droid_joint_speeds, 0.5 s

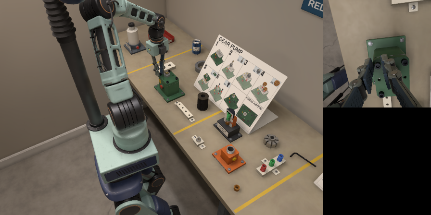R joints -93 35 -49 106 32 55 104, 295 390 982, 0 0 -100, 96 28 0, 19. Torso joints 383. Base. Camera -48 -648 1805, 22 67 -71, 93 -37 -6

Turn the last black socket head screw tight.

[0.35, -0.21, 0.51, 0.07, -0.39, -0.15, -1.90, 0.87, -0.002, 0.000, 0.000, 0.000]
